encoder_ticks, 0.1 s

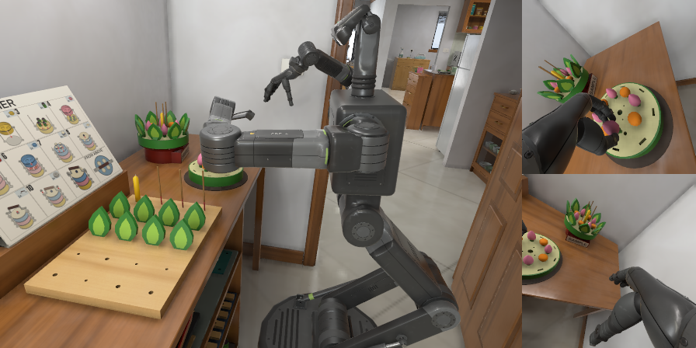R joints 78 109 -36 136 93 -89 52, 283 -413 273, 0 0 -100, 93 -37 0, 96, tips 15 -12 123, 21 106 124, 4 106 125, -13 107 122, -28 104 102. L joints 90 10 -85 90 71 -60 24, 471 -136 112, 1 0 -100, -50 87 -1, 20, tips 15 -28 124, 24 -63 125, 6 -64 125, -10 -42 56, -22 -42 51. Torso joints 248. Base. Camera 186 954 536, 10 -91 -40, -99 -13 5
2940,3288,1639,3598,3102,1030,2639,96,15,-12,123,21,106,124,4,106,125,-13,107,122,-28,104,102,3078,2160,1083,3077,2861,1369,2318,20,15,-28,124,24,-63,125,6,-64,125,-10,-42,56,-22,-42,51,248,0,0,2048

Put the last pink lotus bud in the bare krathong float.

2941,3289,1638,3598,3102,1032,2638,96,15,-12,123,21,106,124,4,106,125,-13,107,122,-28,104,102,3074,2162,1082,3081,2855,1372,2320,5,16,-42,120,23,-57,123,6,-56,122,-10,-43,56,-21,-41,51,248,0,0,2048
